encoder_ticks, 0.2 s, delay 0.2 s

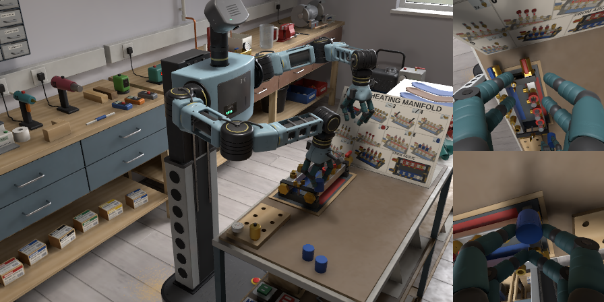R joints 85 20 -88 88 -89 91 -7, 458 -23 122, -10 3 -99, -26 -97 0, 25, tips 19 -20 130, 19 21 130, -19 5 125, -19 -5 125. L joints 106 62 -95 104 -80 97 28, 463 281 230, 0 0 -100, 97 -26 0, 37, tips 19 27 131, 19 -27 131, -19 -26 131, -19 27 131. Torso joints 738. Base. Camera 996 -1211 889, -54 71 -46, 80 60 -2
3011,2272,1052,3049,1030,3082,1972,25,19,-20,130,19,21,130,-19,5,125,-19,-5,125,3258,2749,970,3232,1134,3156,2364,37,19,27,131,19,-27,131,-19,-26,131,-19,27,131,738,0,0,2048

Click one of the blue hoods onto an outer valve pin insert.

3030,2081,1045,3081,1076,3174,1611,10,19,8,117,19,-22,104,-19,-17,110,-19,17,111,3258,2749,970,3232,1134,3156,2364,37,19,27,131,19,-27,131,-19,-26,131,-19,26,131,738,0,0,2048
